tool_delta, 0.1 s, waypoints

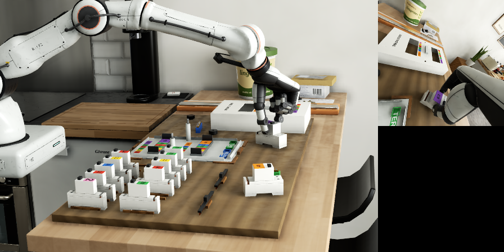R 221 466 1765, 0 100 0, 72 0 69, 15, tips 21 40 176, 21 91 178, 9 62 93, -14 58 83, -31 58 75. Base. Camera 544, -1 25 97, 100 4 0

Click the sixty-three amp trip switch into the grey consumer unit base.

R510492477500500512485t502522494i503479493m500500497r500501499l500501498 B500500500
